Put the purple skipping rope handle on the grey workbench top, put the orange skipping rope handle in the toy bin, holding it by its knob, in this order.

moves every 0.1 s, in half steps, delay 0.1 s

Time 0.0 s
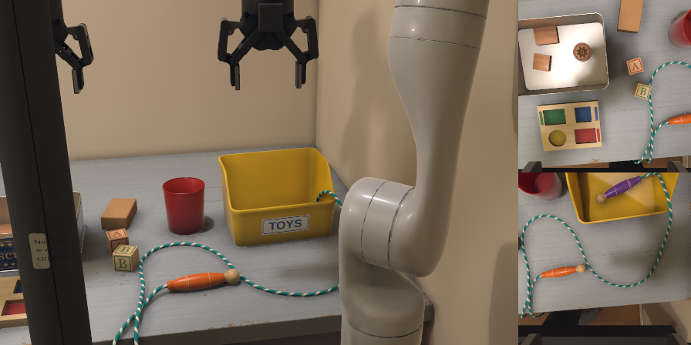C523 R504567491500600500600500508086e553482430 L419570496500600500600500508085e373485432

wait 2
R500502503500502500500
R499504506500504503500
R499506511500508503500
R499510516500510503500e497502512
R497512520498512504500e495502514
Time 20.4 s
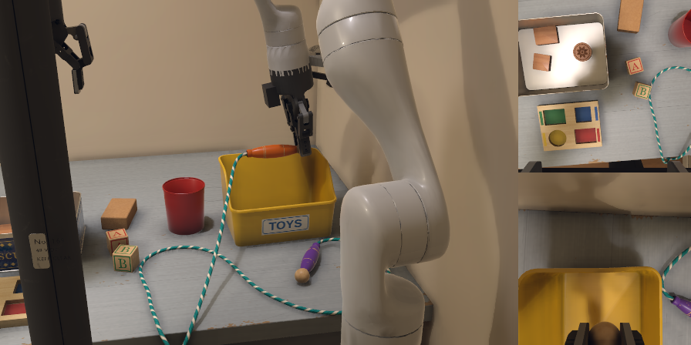C523 R521609539516599504522500402023e520497466 L419570496500600500600500508085e373485432

hold
hold
R500510500
R500522500
R499542498
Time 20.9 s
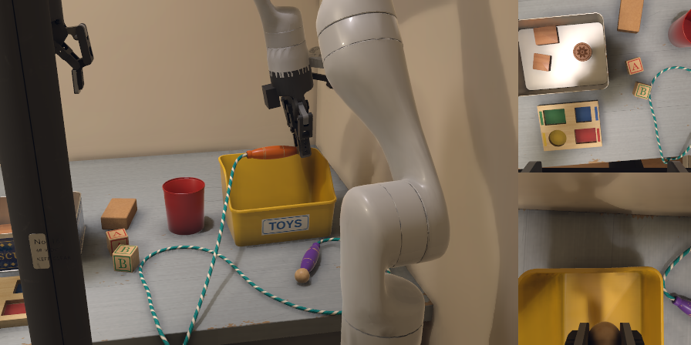C523 R521611539516599504522500402023e520497467 L419570496500600500600500508085e373485432

R500560500
R502578499
R502584499
R499584498e483530533
R499580498
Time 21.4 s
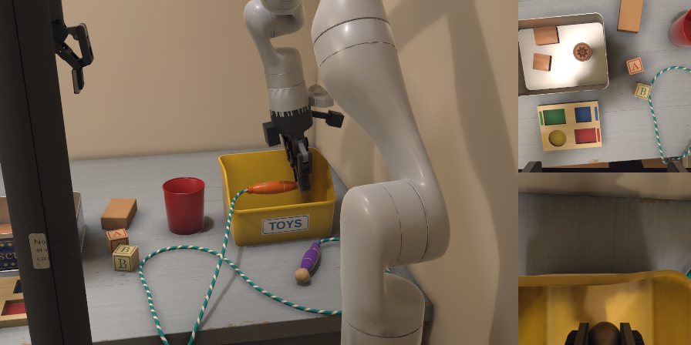C523 R521632539516599503522500402023e517504475 L419570496500600500600500508085e373485432

R500564500
R501546502
R500530500
R500520497
R500508500
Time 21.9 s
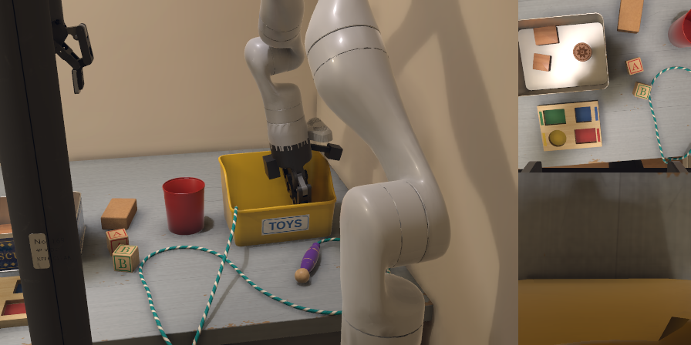C523 R521644539516599504522500402023e515510481 L419570496500600500600500508085e373485432

hold
hold
hold
hold
R500500500500500500517
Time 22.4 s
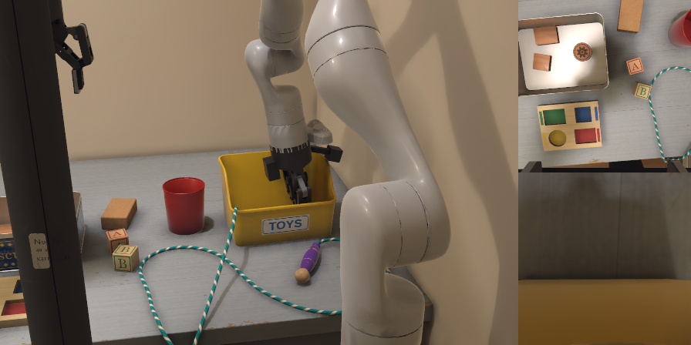C523 R521644539516599504522500402023e515510481 L419570496500600500600500508085e373485432

hold
hold
hold
hold
hold
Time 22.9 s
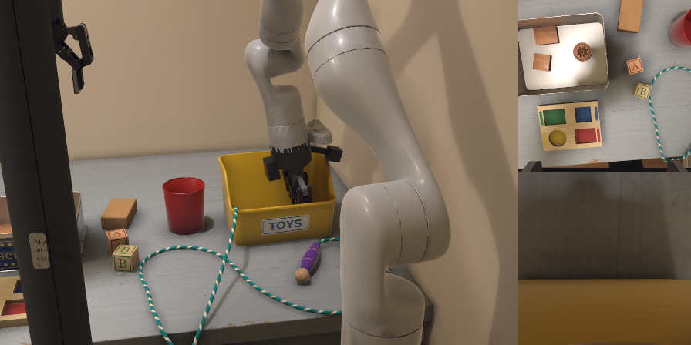C523 R521644539516599504522500402040e515510481 L419570496500600500600500508085e373485432

R500498500
R500490500
R500476500
R500452500
R500434500
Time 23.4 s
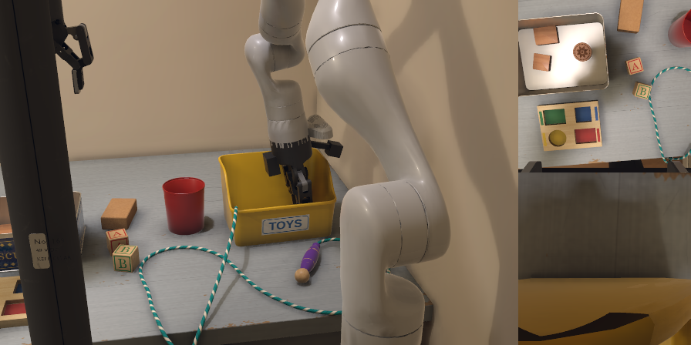C523 R521639539516599504522500402040e516507478 L419570496500600500600500508085e373485432

R500418503
R498412501499500498503
R500408500
R500408500498500501521
R501408502e506476468
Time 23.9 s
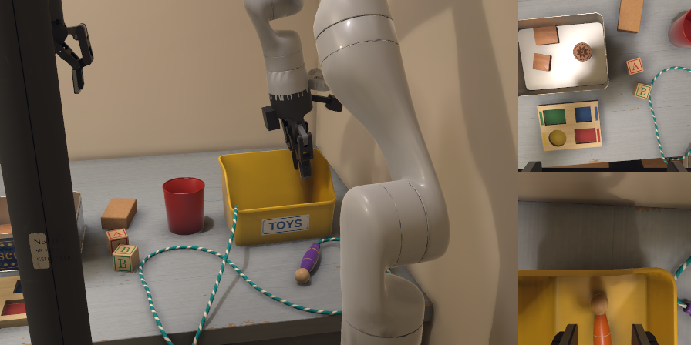C523 R521617539517599504522500402045e519499470 L419570496500600500600500508085e373485432

R500410500500500500529
R497420500
R500432500499500498516
R500454500
R500474500
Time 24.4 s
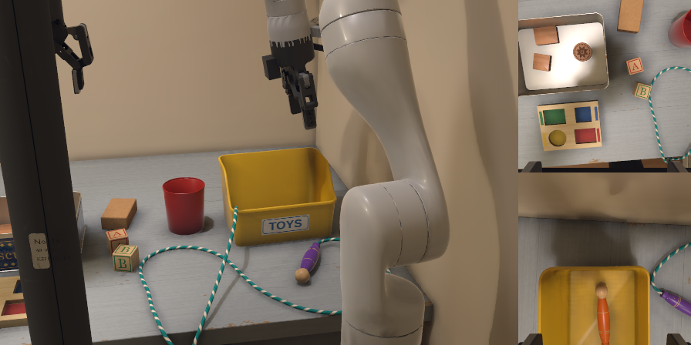C523 R521593539516599505522501403085e521493461 L419570496500600500600500508085e373485432

R501490502
hold
R500502500
hold
hold
